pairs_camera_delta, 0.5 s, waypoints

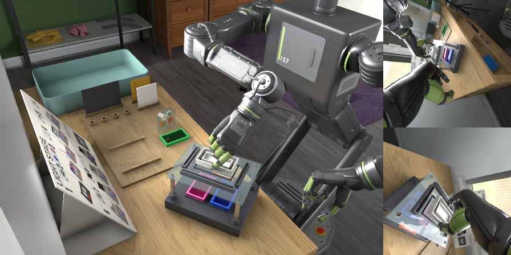R 71 80 914, -42 58 70, -44 54 -71, 31, tips 15 15 124, 16 78 126, 6 45 63, -10 42 56, -22 42 51. L 276 189 790, -40 88 26, 65 47 -59, 12, tips 15 -27 124, 15 -66 125, 7 -43 74, -10 -40 66, -21 -39 60. Base. Camera 1567, 1 -79 -62

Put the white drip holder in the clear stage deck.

R: position x=+0 y=+9 z=+7 rotation rx=+0.6 ry=-0.5 rz=-0.2 grip=-15 thumb thumb_x=+1 thumb_y=+18 thumb_z=-3 index index_x=+1 index_y=-18 index_z=-3 middle middle_x=+0 middle_y=+0 middle_z=+0 ring ring_x=+0 ring_y=+0 ring_z=+0 little little_x=+1 little_y=+0 little_z=+0 | L: position x=+0 y=+0 z=+0 grip=+1 thumb thumb_x=+0 thumb_y=+0 thumb_z=+0 index index_x=+0 index_y=+0 index_z=+0 middle middle_x=+0 middle_y=+0 middle_z=+0 ring ring_x=+0 ring_y=+0 ring_z=-1 little little_x=+0 little_y=+0 little_z=+0 | base forward=+0 left=+0 turn_left=+0.0
